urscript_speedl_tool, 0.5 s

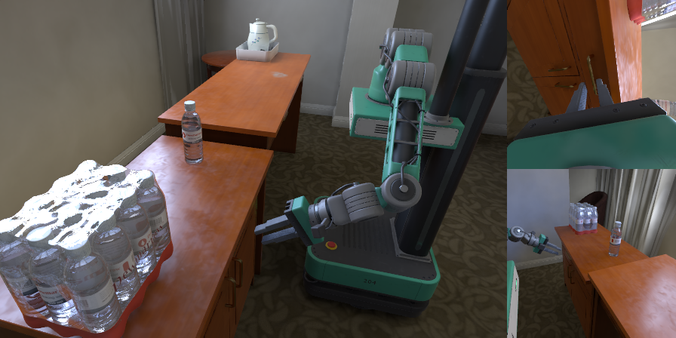R 40 569 610, -80 56 20, -54 -83 13, 24. Camera 1228, 1 52 85, 100 -3 0

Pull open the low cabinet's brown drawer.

speedl(in_tool([-0.008, 0.000, 0.124, 0.00, 0.00, 0.00]), a=5)
rq_move(199)
